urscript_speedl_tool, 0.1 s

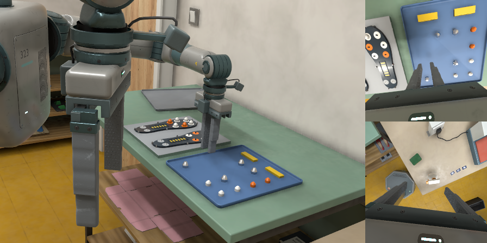R -85 274 470, 0 100 0, -5 0 -100, 128. L 118 532 1190, -1 100 1, 54 1 -84, 27. Base. Camera 595, 2 36 93, 100 -7 0

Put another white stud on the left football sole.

speedl(in_tool([0.000, 0.000, 0.000, 0.00, 0.00, 0.00]), a=5) # right
rq_move(0) # right
speedl(in_tool([-0.130, 0.195, 0.009, 0.00, 0.00, 0.00]), a=5) # left
rq_move(201) # left
set_base([0.000, 0.000, 0.00])
